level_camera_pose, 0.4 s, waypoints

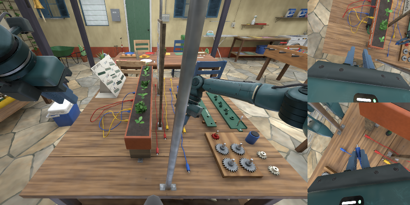R 120 414 394, -36 87 -34, -68 0 73, 13. L -222 168 254, 0 87 50, 100 0 0, 25. Base. Head 0 35. Camera 580, 0 58 82, 100 0 0
R530603349464587466432500573013 L445542313500587550600500500025 B500500500 E500500

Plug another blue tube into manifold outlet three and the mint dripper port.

R534577352446584492483499599000
